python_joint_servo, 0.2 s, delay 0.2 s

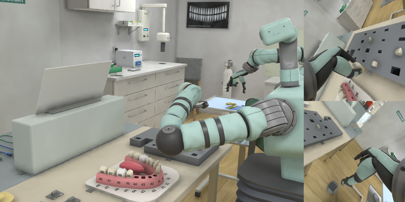R joints 76 136 -55 137 125 -59 39, 350 -369 246, -1 -1 -100, 99 11 -1, 48, tips 13 -2 104, 13 80 105, 5 37 62. L joints 66 54 -42 129 90 -101 79, 450 92 139, 0 -1 -100, -85 52 -1, 9, tips 13 -24 104, 13 -54 105, 6 -38 53. Torso joints 219. Base. Camera -104 1231 556, 50 -84 -23, -86 -52 2
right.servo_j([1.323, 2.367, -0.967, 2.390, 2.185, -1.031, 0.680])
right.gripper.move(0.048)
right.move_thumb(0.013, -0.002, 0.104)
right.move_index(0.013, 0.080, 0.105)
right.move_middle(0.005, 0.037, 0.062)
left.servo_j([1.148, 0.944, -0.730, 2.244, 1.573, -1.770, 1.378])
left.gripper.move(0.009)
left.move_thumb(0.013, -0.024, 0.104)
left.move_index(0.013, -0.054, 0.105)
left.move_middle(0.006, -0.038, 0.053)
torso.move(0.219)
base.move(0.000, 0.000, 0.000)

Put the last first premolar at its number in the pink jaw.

right.servo_j([1.322, 2.366, -0.963, 2.390, 2.185, -1.034, 0.683])
right.move_index(0.013, 0.081, 0.105)
left.servo_j([0.839, 1.188, -0.410, 2.187, 1.796, -1.537, 0.710])
left.gripper.move(0.000)
left.move_thumb(0.014, -0.037, 0.100)
left.move_index(0.015, -0.040, 0.101)
left.move_middle(0.006, -0.037, 0.054)
